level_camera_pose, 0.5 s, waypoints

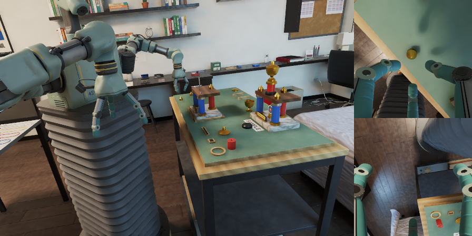R -205 230 593, 0 100 0, 54 0 84, 142, tips 0 -82 147, 71 41 147, -71 41 147. L -16 364 1456, 0 100 0, 100 0 3, 49, tips 0 32 147, 28 -16 147, -28 -16 146. Base. Camera 463, -4 37 93, 99 10 0
R449557398500600500554500584142t500500500i500500500m500500500 L496591614500600500600500503049t500500500i500500500m500500500 B500500500

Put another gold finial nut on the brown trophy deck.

R449558398500600500554500584142 L497594617500600501599499513049i501500500m499501500
